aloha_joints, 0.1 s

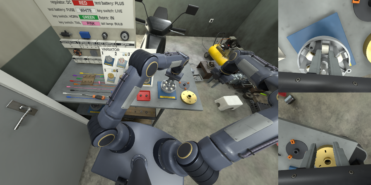R joints 24 40 24 66 -36 76 58, 566 -359 142, 0 1 -100, -82 -58 0, 34. L joints -36 64 -9 59 -10 68 19, 543 -88 84, 0 0 -100, -30 -95 0, 13. Torso joints 527. Base. Head 17 59. Camera 39 18 676, 50 15 -85, 29 -96 0
[-0.626, 1.124, -0.150, 1.030, -0.171, 1.182, 0.324, 0.12, 0.422, 0.705, 0.415, 1.153, -0.628, 1.334, 1.004, 0.31, 0.527, 0.000, 0.000, 0.000, 0.293, 1.022]

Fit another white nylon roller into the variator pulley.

[-0.625, 1.128, -0.152, 1.025, -0.170, 1.184, 0.331, 0.16, 0.422, 0.706, 0.415, 1.152, -0.628, 1.334, 1.004, 0.31, 0.527, 0.000, 0.000, 0.000, 0.292, 1.022]
